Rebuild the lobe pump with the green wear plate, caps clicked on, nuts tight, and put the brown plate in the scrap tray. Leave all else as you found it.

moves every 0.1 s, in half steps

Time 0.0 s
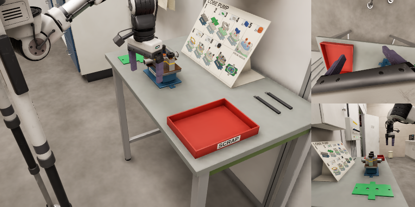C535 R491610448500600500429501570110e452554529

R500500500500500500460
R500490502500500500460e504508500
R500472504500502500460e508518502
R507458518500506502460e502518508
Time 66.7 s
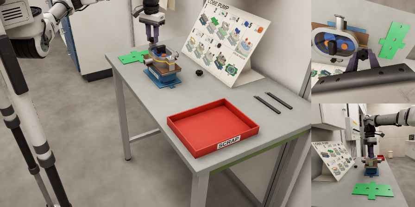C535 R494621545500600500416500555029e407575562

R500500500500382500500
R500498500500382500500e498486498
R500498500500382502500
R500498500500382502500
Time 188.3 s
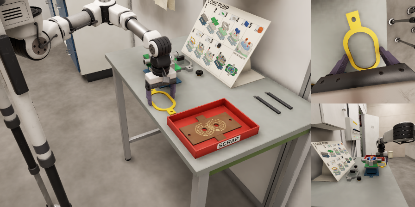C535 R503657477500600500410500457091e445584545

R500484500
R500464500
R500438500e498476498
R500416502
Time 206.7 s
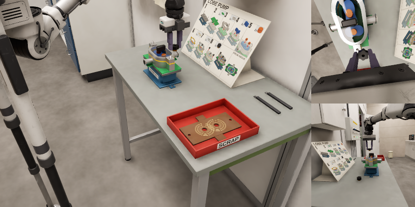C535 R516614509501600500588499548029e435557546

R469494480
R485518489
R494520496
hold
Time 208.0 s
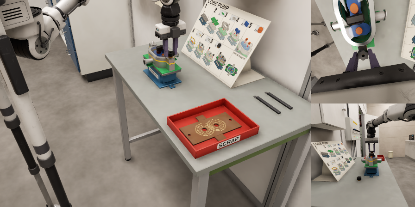C535 R513620507500600500589500546030e432559548

hold
hold
R500506500500548500500
R500506500500596500500
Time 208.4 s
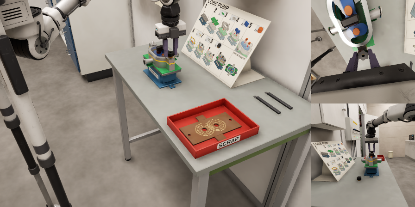C535 R513621507501600500597500524029e433560548

R500506500500616502500
R498506500500618502500
R498506500500620500500
R498506500500620500500
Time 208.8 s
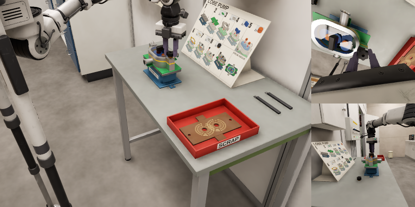C535 R513621507500600500587500451029e434565549

R498504500500620500500
R498504500500620500500
R498504502500618500500
R498504502500618500500
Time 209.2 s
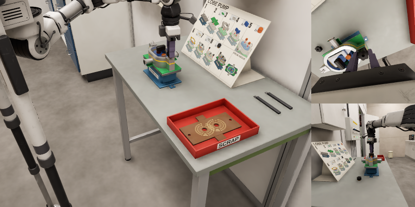C535 R513621506500600500508500400029e435570550

R498504502500620500500
R498504502500620500500
R498504502500618500500
R498504502500618500500
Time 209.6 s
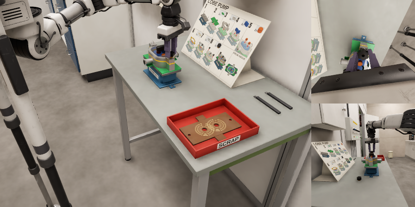C535 R513621506500600500437500423029e435573551

R498504504500620500500
R498504504500620500500
R498504504500618500500
R498504504500618500500e498504502
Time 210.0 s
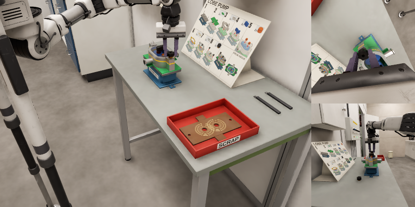C535 R513621506500600500400500510029e436576551

R498504504500618500500e496494502
R500504504500618500500
R500504504500620500500
R500504504500620500500
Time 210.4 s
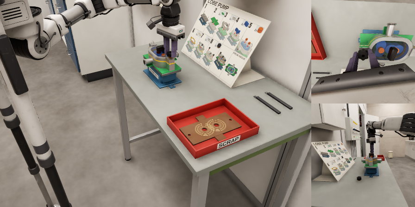C535 R513621506500600500444500583029e436577551

R500504504500618500500
R500504504500610500510
R500504502500572500500
hold
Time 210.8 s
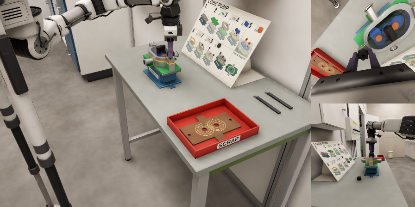C535 R513621507500600500504500600038e436579551

hold
hold
hold
R500500500500452500500
R500500500500404500500
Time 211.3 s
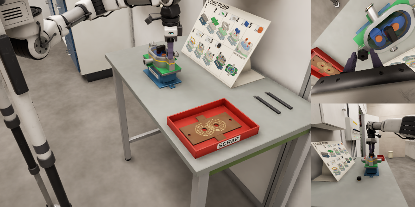C535 R513621507500600500491500600039e436579551

R500498500500384500500
R500498500500382500500
R500500500500382500500
R500500500500382500500
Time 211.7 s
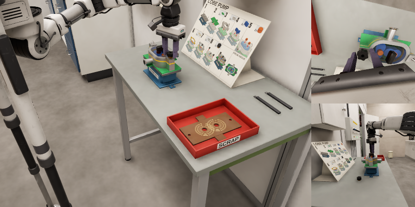C535 R513621507500600500418500557039e436575551

R500498500500382500500
R500500500500382500500
R500500500500382500500e498486498
R500500500500384500500
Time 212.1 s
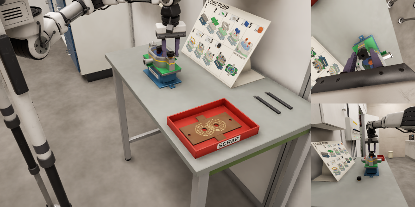C535 R513621507500600500403500474039e435571550

R500500500500384500500
R500500502500382500500
R500498500500382500500
R500500500500382500500e498482496
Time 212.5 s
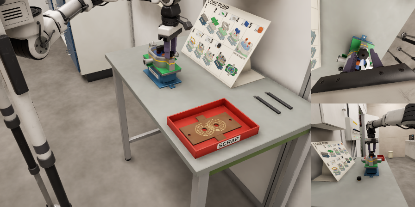C535 R513621507499600500458500409039e434567550

R502500500500382500500
R500500500500382500500
R500498500502382500500
R500498498502382500500
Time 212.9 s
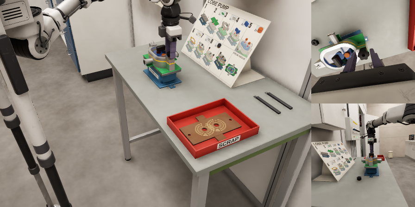C535 R513621507500600500542500409039e433562548

R500500500500382500500e496480494
R500500500500384500500e500506502
R500500500500384500500
R500500498500382500500e500504502
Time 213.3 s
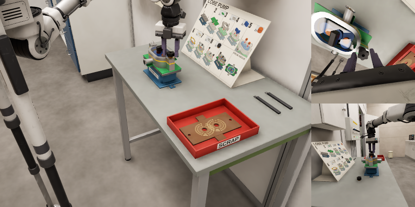C535 R513621507500600500593500463039e433560548

R500498500502382500500e502508502
R500500500500390500460
R500500500500430500500
hold
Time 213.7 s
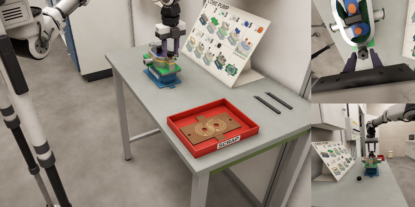C535 R513621507500600500589500545039e433559548

hold
hold
hold
R500500500500508500500
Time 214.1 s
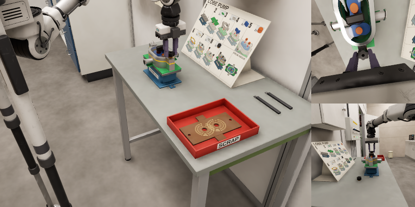C535 R513621507500600500589500546030e433559548

R500502500500548500500
R500502500500592500500
R500502500500614500500
R500502500500618500500
